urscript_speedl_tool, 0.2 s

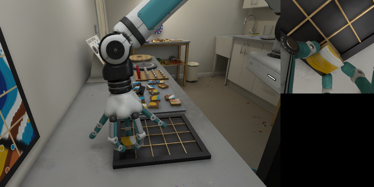R -44 311 369, 8 99 -10, 9 -11 -99, 47, tips 0 -32 147, 109 -36 133, 19 26 147, -19 26 147, -109 -36 133. Camera 364, -2 41 91, 100 4 0

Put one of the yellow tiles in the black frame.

speedl(in_tool([-0.025, 0.037, 0.026, 0.00, 0.00, 0.00]), a=5)
rq_move(185)
set_thumb([0.000, 0.000, 0.000])
set_index([0.000, 0.000, 0.000])
set_middle([0.000, 0.000, 0.000])
set_ring([0.000, 0.000, 0.000])
set_little([0.000, 0.000, 0.000])
